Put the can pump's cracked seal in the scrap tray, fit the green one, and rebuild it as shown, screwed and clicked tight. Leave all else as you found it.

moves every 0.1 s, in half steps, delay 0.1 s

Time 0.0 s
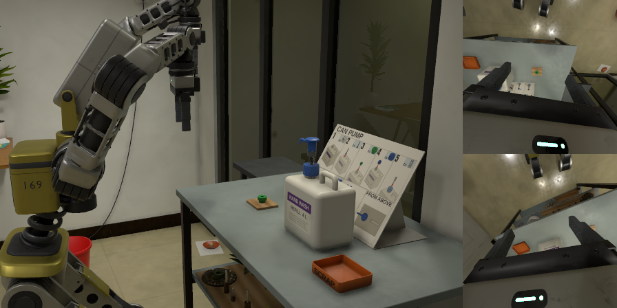C515 R471563566500600500477500597110e448526501 L472536635500600500477500597110e411516649

hold
R500496500 L500496500
R500484500e500484500 L500484500e500484500
R500468500e500466500 L500468500e500466500
R500454500e500456500 L500456500e502458498
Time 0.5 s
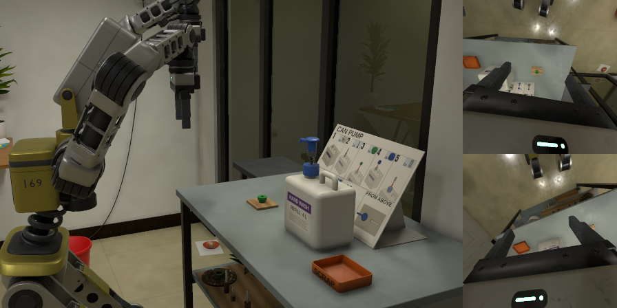C515 R471560566500600500477500597110e448525501 L472533635500600500477500597110e411515649

R500450500e500456502 L500450500e502456486
R500452500e500458502 L500452500e498456484
R500456500e500458500 L500456500e498456488
R500458500e500458500 L500458500e499458494
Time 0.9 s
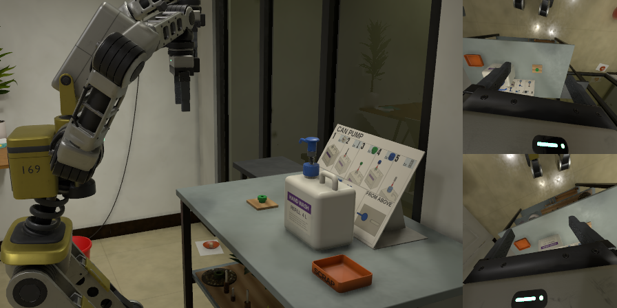C515 R471549566500600500477500597110e448516501 L472522635500600500477500597110e411505647

R500462500e500460500 L500460500e499460504
R500464500e500460498 L500462500e501462508
R500464500e500460498 L500464500e502462514
R500470500e501462496 L500472500e498460518
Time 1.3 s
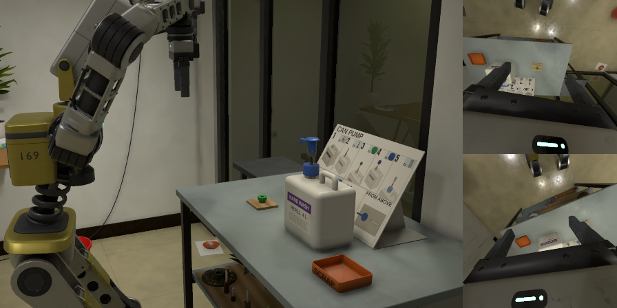C515 R471541566500600500477500597110e448507501 L472513635500600500477500597110e411496647

R500486500e503478496 L500486500e497476510
Re500494498
hold
hold
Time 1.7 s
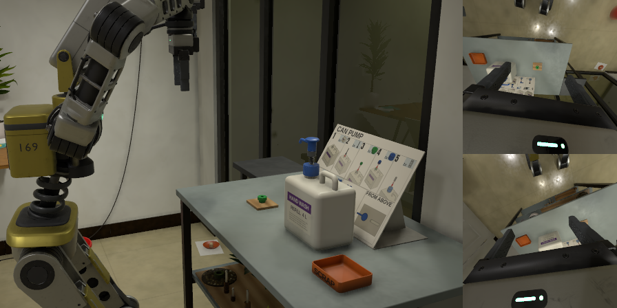C515 R471538566500600500477500597110e448502500 L472511635500600500477500597110e410491649

hold
B500500498
B500500492
B500500481
B500500470
